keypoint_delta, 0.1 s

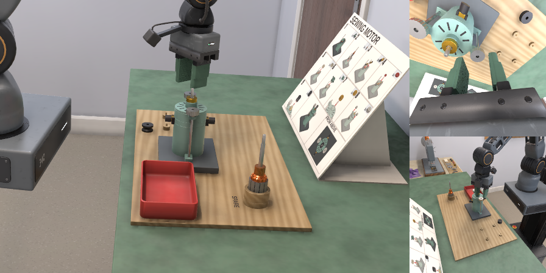R 9 440 1349, 0 100 0, -68 -1 73, 35. Base. Camera 1409, 3 39 92, 100 -8 0

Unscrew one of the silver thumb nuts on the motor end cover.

R500509500500500500500500500 B500500500
